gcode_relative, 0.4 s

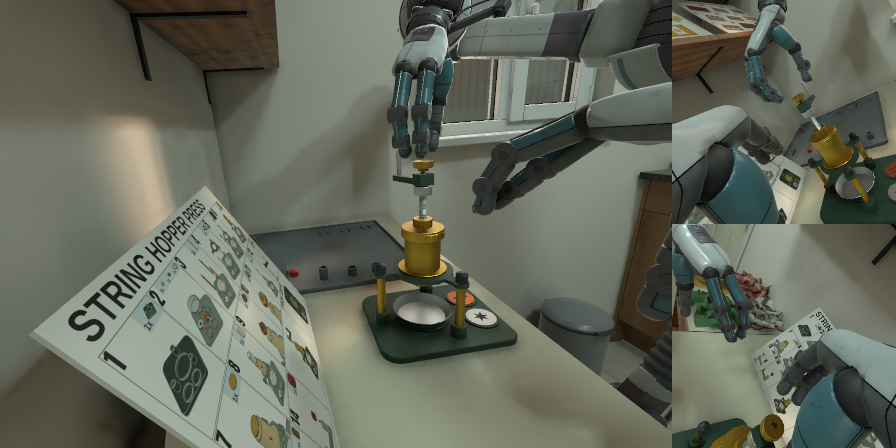R 595 -31 316, 1 0 -100, 59 81 1, 62, tips 21 18 153, 33 101 155, 9 100 155. L 536 192 235, 26 -36 -90, -51 73 -45, 119, tips 21 14 152, 30 -130 154, 6 -130 154. Base. Camera 742 435 344, -1 -95 -30, -100 4 -7

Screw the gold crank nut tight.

T1 G91 G1 X0.0 Y0.0 Z0.0 A0.0 B0.0 C0.0 S41.2
T1 M100 (thumb) 0.0 6.7 0.0
T1 M100 (index) 0.0 -6.9 -0.1
T1 M100 (middle) 0.0 -6.9 -0.1
